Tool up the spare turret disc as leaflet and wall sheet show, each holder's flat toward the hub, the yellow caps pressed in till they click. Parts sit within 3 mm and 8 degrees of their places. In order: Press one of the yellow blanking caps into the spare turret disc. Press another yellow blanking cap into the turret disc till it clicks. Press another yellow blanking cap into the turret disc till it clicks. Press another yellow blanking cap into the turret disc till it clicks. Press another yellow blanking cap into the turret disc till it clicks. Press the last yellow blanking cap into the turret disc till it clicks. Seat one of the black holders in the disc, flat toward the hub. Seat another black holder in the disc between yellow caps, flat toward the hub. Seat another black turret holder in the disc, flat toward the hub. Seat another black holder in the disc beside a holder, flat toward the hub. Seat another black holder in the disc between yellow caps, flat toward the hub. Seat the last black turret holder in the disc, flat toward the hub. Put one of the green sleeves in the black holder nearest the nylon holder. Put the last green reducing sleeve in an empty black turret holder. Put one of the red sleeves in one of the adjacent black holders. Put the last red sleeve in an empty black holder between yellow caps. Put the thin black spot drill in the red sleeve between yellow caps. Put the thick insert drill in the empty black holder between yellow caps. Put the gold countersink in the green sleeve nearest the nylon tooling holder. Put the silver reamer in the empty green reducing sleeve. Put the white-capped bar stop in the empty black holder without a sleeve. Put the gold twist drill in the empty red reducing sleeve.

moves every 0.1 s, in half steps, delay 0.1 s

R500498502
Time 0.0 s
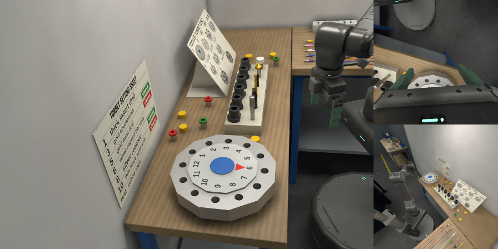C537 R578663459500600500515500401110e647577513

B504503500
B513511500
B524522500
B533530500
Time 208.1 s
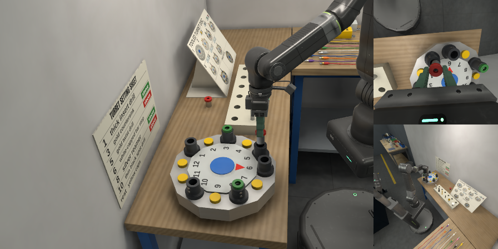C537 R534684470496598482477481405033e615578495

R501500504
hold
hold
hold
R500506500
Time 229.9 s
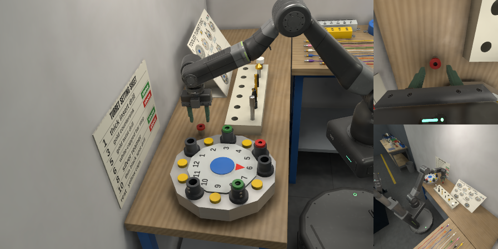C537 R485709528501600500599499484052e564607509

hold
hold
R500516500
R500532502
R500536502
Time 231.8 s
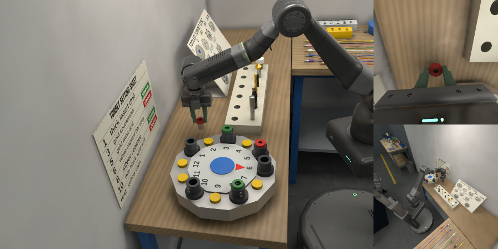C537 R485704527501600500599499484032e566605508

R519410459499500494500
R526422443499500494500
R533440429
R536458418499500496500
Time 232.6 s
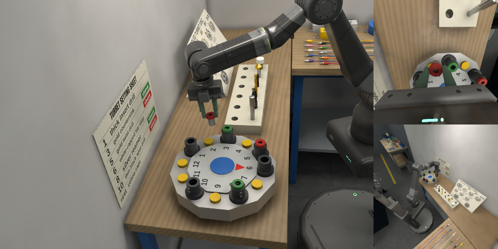C537 R498683492509600499598491484032e580594494

R502490401499500494500
R492488401499500496500
R480490404499500496500
R472490406499500496500
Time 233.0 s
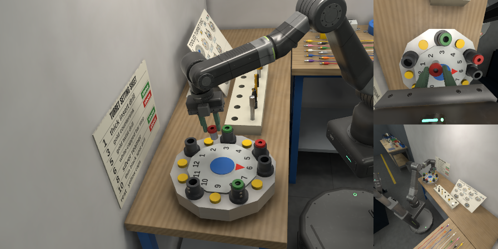C537 R495681473512599499598488484032e577598485

R465490410499500494500
R459490411
R456494414497500497500
R457496413497500497500
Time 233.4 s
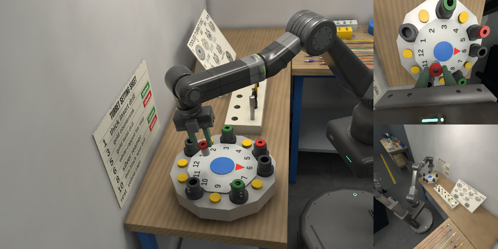C537 R486680452516599498597484484032e567611474

R459502421499500496500
R465510430499500496500
R477520452
R486524475
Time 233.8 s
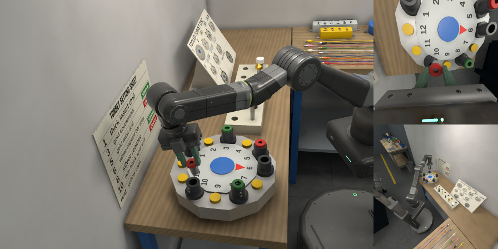C537 R478683436519598498597481484032e557629464

R496512491
hold
R502498502
hold
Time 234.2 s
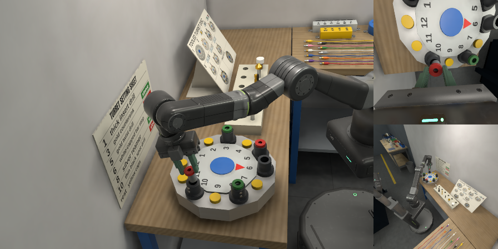C537 R477684435519598498597481484032e556632463

hold
hold
R503496505
R502496508
hold
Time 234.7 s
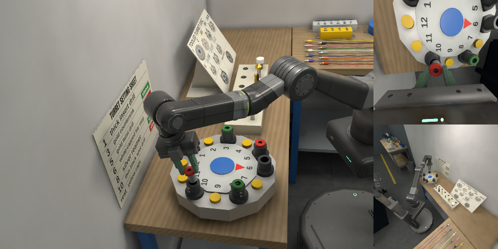C537 R477684436519598498597481484032e556631463

hold
hold
R502506502
R502512500498500498500
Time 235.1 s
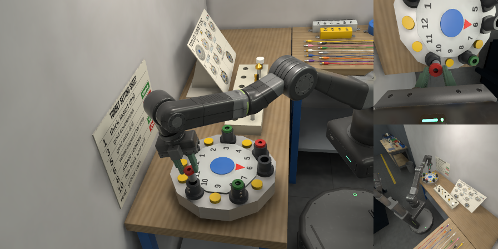C537 R477685436519598498597481484032e556632463

R500508500
R498502502
R498500502
R497500503
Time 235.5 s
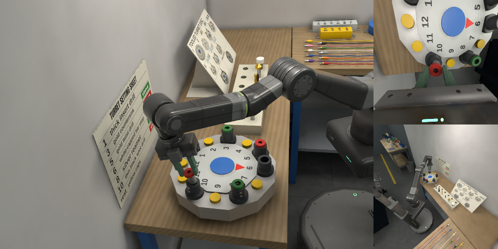C537 R476687436519598497597480484032e555633463

R498502502500500502500
R501504504501500506500
R502502502500500510500
R504500501501500514500
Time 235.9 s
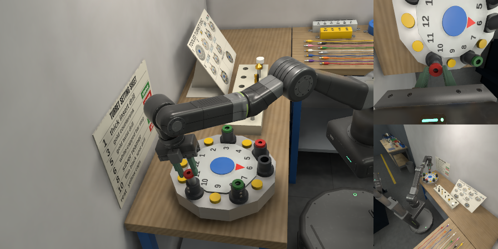C537 R477688436516599497597483484032e556630463

R506500501504500516500
R506500501504500518500
R508500500502500518500
R509500502501500514500
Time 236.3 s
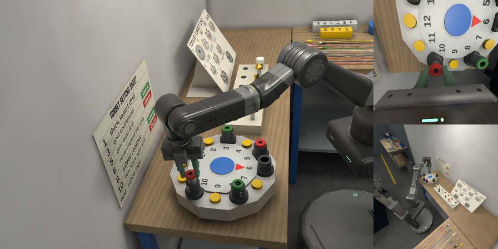C537 R478689435504600499599496484032e563620464

R507498503502500508500
hold
R502498501500500500500
hold
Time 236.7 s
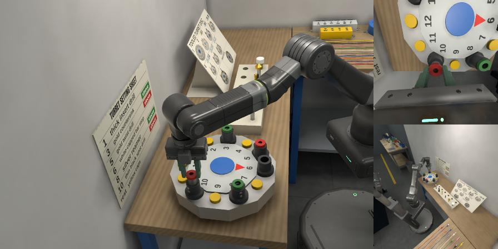C537 R478689435500600500599500484032e565617464

hold
R502510502
R502524502
R502528502
R503522503
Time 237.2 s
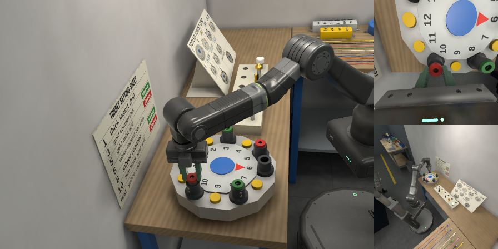C537 R478694435500600500599500484032e565618464

R503512503
hold
hold
R502502502500500498513
hold
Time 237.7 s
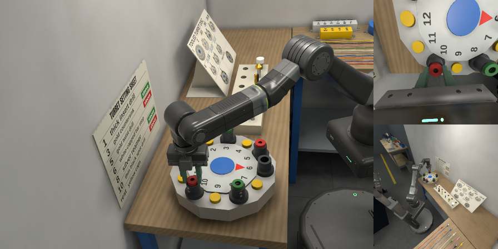C537 R478695435500600500599500484032e565618464

R502500502500500500500
hold
R502496502
R503494503
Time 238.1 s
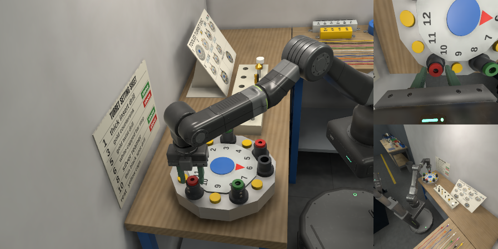C537 R478695435500600500599500484045e565618464

R502486502
R505478505
R515468527500508500500
R527460553500516500485
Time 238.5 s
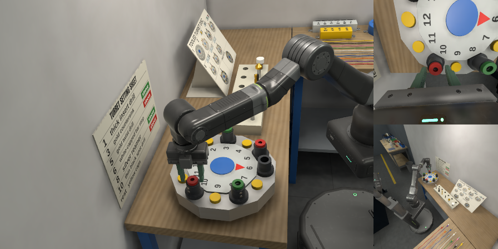C537 R479692436500600500599500483045e566615466

R536464576500522500500
R543478591500526500500
R547486596500530500500
R547490598500530500500
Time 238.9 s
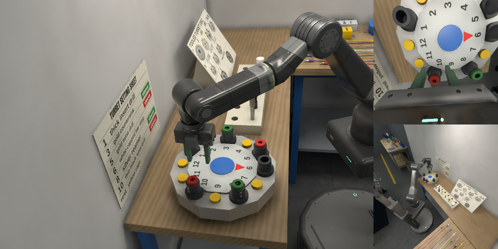C537 R488685456500600500593500463030e575602477

R547492598500530500500
R547492596500530498500
R547492596502528498500
R547492596502528500500
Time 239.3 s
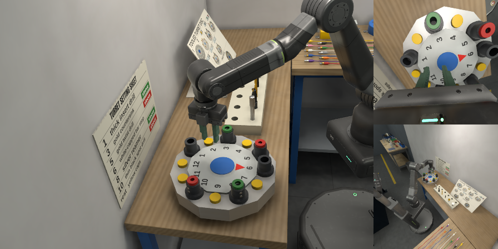C537 R497684475500600499583499445030e584592488

R547492596502530500500
R547492596500530500500
R547492596500530500500
R547490596502530500500
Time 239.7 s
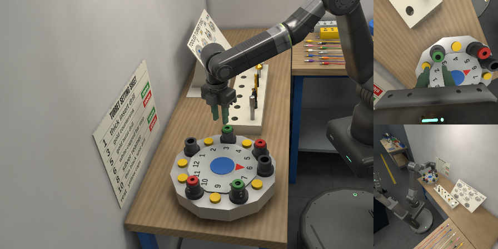C537 R508683499500600499567499425030e593586497

R547492596502528500500
R548494594500528500500
R548492594500530498500
R547492596502530498500
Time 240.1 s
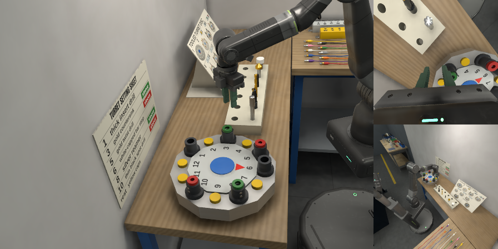C537 R518681520500600499548499412030e600582505

R547492596502530500500
R548492594502530500500
R548492594502528500500
R547494596502528500500
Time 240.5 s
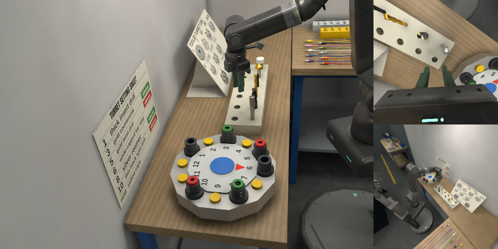C537 R527680538500600499530499405030e606580512

R547494596502530500500
R546498594500530500500
R546502592500530500500
R546506594502530500500
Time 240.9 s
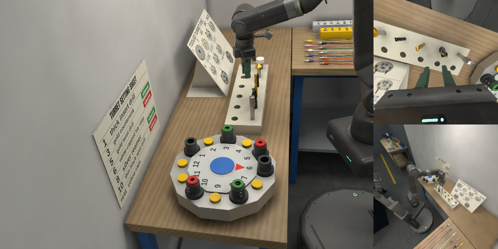C537 R537679560500600499507499400030e608580518

R546514592502530500500
R545524588502528500500
R538538577502524500500
R530550561502522500500
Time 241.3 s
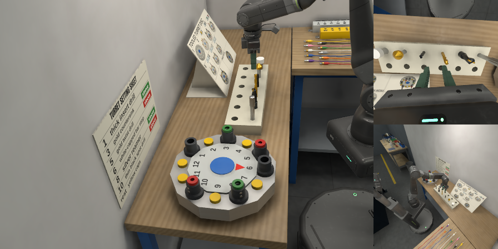C537 R548685582500600499483499401030e607582527

R519552537502514500500
R509542514502506500500
R505522503
R502506500500500500500
